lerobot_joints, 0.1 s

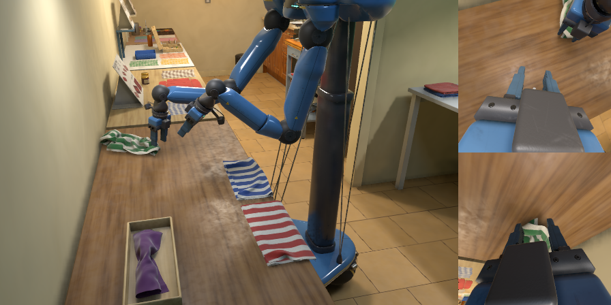R joints -15 34 67 -9 -96 -122, 644 -104 880, 13 -12 -98, 70 71 0, 50. L joints -11 6 123 12 -93 -15, 540 83 990, 53 -31 -79, -50 -87 0, 40. Torso joints 688. Base. Camera 629 1485 1540, -17 -89 -42, -98 19 -2
{"right_j1.pos": -14.6, "right_j2.pos": 34.2, "right_j3.pos": 67.4, "right_j4.pos": -8.8, "right_j5.pos": -96.0, "right_j6.pos": -122.4, "right_grip.pos": 53, "left_j1.pos": -10.7, "left_j2.pos": 6.3, "left_j3.pos": 122.7, "left_j4.pos": 11.7, "left_j5.pos": -92.5, "left_j6.pos": -14.7, "left_grip.pos": 42, "t1.pos": 687.6, "forward.pos": 0.0, "left.pos": 0.0, "turn_left.pos": 0.0}

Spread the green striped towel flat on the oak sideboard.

{"right_j1.pos": -14.5, "right_j2.pos": 34.5, "right_j3.pos": 66.7, "right_j4.pos": -8.8, "right_j5.pos": -95.7, "right_j6.pos": -122.4, "right_grip.pos": 53, "left_j1.pos": -10.6, "left_j2.pos": 6.5, "left_j3.pos": 122.4, "left_j4.pos": 11.7, "left_j5.pos": -92.4, "left_j6.pos": -14.8, "left_grip.pos": 42, "t1.pos": 687.6, "forward.pos": 3.0, "left.pos": 0.0, "turn_left.pos": 0.0}
